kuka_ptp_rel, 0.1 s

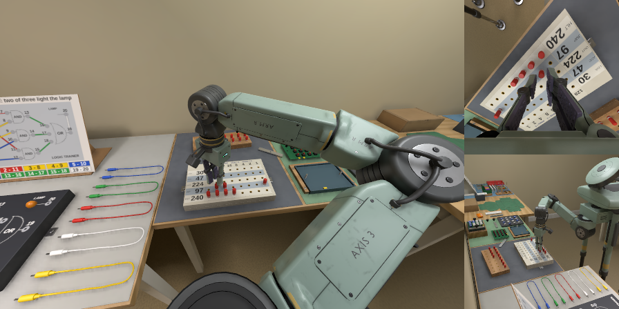R joints 71 112 -69 124 -60 94 -75, 578 -8 83, 0 0 -100, 72 70 0, 18. Torso joints 522. Base. Head -8 40. Camera 240 -12 461, 76 -11 -64, -14 -99 0

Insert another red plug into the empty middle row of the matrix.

PTP_REL {A1 -1.42, A2 0.37, A3 -0.51, A4 -3.45, A5 -0.30, A6 1.14, A7 -1.77}
